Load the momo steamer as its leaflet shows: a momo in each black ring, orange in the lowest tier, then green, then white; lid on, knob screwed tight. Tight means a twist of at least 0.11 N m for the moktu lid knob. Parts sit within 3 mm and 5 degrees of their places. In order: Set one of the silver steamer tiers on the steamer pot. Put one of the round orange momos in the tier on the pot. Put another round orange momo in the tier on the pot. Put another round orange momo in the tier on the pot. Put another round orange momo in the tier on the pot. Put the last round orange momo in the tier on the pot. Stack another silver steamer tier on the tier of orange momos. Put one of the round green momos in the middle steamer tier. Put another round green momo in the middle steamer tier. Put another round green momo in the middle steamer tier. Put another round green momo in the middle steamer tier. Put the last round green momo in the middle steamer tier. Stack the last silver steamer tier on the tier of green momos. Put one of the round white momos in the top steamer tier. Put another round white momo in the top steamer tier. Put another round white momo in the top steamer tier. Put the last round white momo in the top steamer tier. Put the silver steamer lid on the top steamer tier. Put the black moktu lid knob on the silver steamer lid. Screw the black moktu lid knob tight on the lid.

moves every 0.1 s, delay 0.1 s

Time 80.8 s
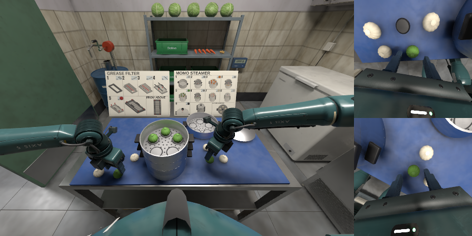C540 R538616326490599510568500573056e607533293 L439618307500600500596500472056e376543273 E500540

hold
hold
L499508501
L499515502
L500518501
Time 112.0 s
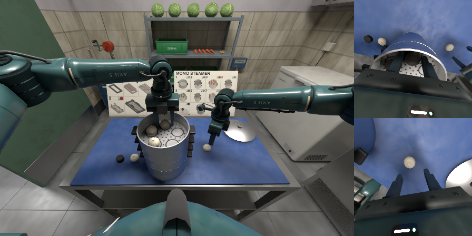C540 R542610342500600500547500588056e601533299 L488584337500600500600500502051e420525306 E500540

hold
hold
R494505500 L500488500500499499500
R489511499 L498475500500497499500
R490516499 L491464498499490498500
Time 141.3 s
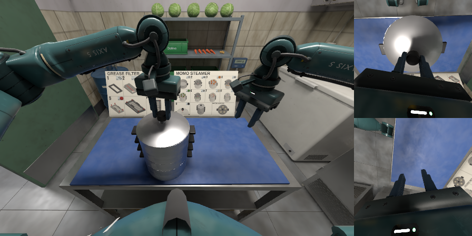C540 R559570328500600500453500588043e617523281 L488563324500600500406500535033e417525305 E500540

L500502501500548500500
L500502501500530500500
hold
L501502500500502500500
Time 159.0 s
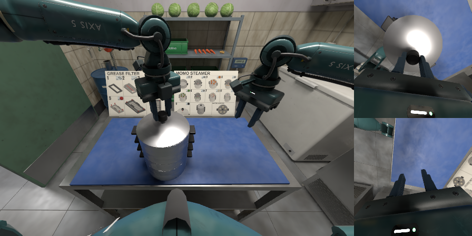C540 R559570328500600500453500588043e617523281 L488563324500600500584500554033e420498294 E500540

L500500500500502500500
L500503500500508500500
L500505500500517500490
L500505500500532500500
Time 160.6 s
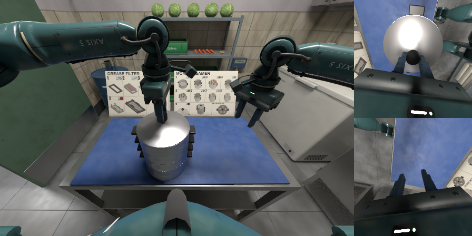C540 R559570328500600500453500588043e617523281 L488563324500600500477500403032e417513301 E500540

L500505500501553501500e499511504
L500505500501553501500e499511504
L500505500500552500500e498511503
L500505500500548500500
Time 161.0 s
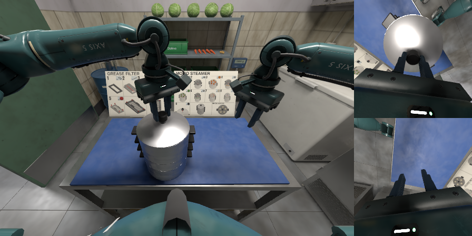C540 R559570329500600500453500588043e617524281 L488564324500600500414500448032e417518303 E500540

L500505500500542500500
L500505500500535500500
L500505500500528500500
L500505500500521500500
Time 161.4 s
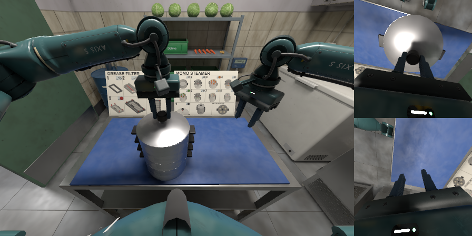C540 R559570329500600500453500588043e617523281 L488563324500600500400500503033e417521304 E500540

L499505500500515501500
L500505500500508501500
hold
hold
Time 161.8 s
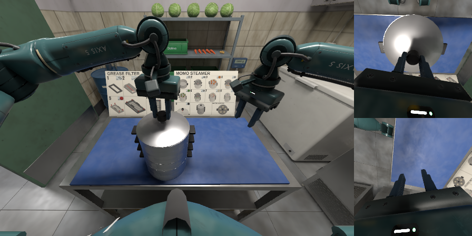C540 R559570329500600500453500588043e617523281 L488564324500600500402500520032e417522305 E500540

L500502500
L500500500
L500499499
L501499499500501500524
hold
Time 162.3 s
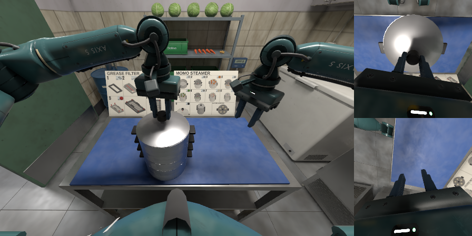C540 R559570328500600500453500588043e617523281 L488563324500600500402500521033e417522304 E500540

hold
L500501500
hold
hold
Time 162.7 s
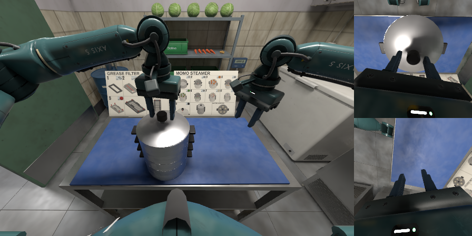C540 R559570328500600500453500588043e617523281 L488563324500600500402500522056e417522304 E500540

L500498500
L498490499500499500500
L495480499500498500500
L484476498500495500500
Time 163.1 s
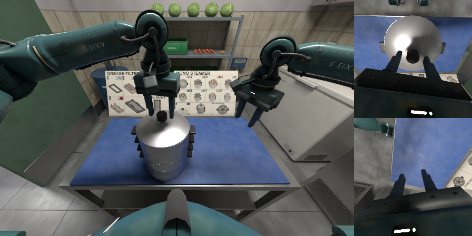C540 R559570328500600500453500588043e617523281 L487559324500600500402500520056e417520304 E500540

L470478497500491500500e476482483
L460485496500488500500e467482477
L455492495500487500500e463494476
L454498495500486500500e463504477
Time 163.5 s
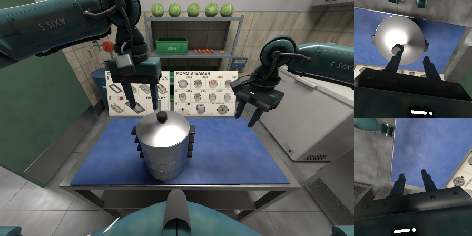C540 R559570328500600500453500588043e617523281 L474552322500600501400500506056e407515298 E500540

L453501495499486500500e464508476
L454503494499486500500e467509475
L456504495500487501500e469510474
L461504496500489501500e475509476
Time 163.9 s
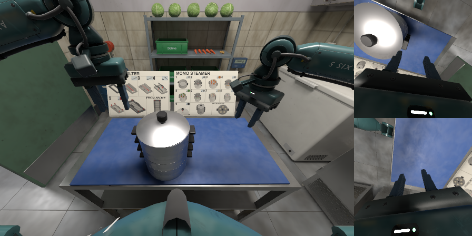C540 R559570328500600500453500588043e617523281 L453553320501600500401501485056e391518286 E500540

L466504496500490500500
L474504497500492500500
L482503498500495501500
L491502499499497501500
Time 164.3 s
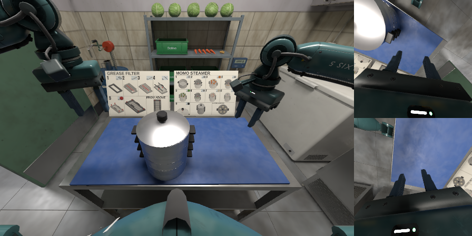C540 R559570328500600500453500588043e617523281 L440554318500600501404501471056e382521277 E500540

hold
L500500500500500500500
hold
hold
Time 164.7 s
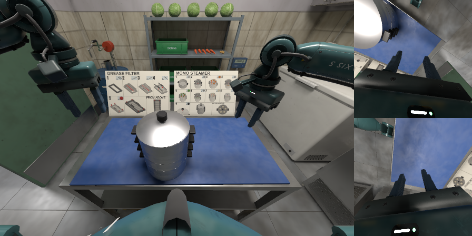C540 R559570328500600500453500588043e617523281 L438555318500600500405500470056e381522276 E500540

hold
hold
hold
hold
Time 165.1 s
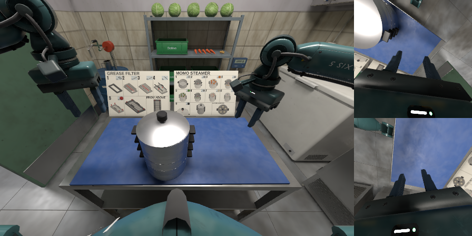C540 R559570328500600500453500588043e617523281 L438555318500600500405500470056e381522276 E500540

hold
hold
hold
hold
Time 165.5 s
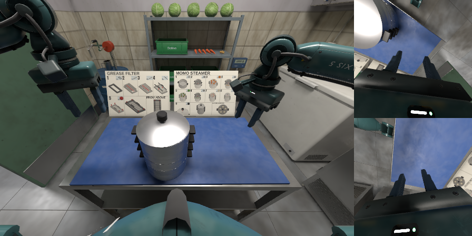C540 R559570328500600500453500588043e617523281 L438555318500600500405500470056e381522276 E500540

done
